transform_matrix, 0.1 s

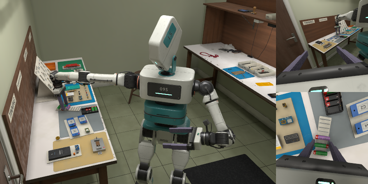R 10 -798 33, -3 14 -99, 98 20 0, 64. L 446 85 234, -6 -97 -22, -100 7 -3, 128. Base. Camera 1460 212 1035, -85 -24 -47, -27 96 -1
right matrix: -0.198 0.980 -0.028 0.010 0.970 0.200 0.140 -0.798 0.143 0.000 -0.990 0.033; gripper: 0.064
left matrix: -0.044 -0.997 -0.060 0.446 -0.219 0.068 -0.973 0.085 0.975 -0.030 -0.221 0.234; gripper: 0.128
base: 0.000 0.000 0.000

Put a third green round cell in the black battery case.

right matrix: -0.198 0.980 -0.027 0.010 0.970 0.199 0.140 -0.797 0.142 0.002 -0.990 0.039; gripper: 0.053
